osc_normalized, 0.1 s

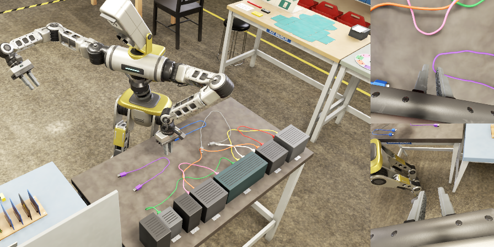R 278 -456 229, 12 69 -71, 99 -17 0, 26. L 285 263 55, 6 9 -99, 85 -52 0, 16. Base. Camera 1454 636 1289, -74 -19 -65, -31 95 8

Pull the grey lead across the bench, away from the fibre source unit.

[0.000, 0.000, 0.000, 0.000, 0.000, 0.000, 0.53, 0.000, 0.000, 0.000, 0.000, 0.000, 0.000, 0.71, 0.000, 0.000, 0.007]
